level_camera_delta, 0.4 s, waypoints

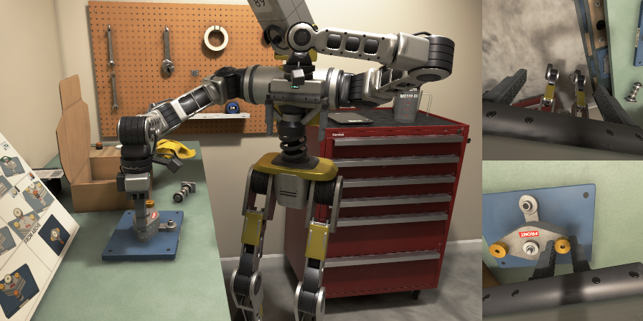R -223 399 783, 0 100 0, 20 0 -98, 23. L 126 205 843, 0 100 0, -93 0 38, 110. Base. Camera 472, 0 31 95, 100 -1 0

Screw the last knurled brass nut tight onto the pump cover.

R500500500500605500494 L500500500 B500500500
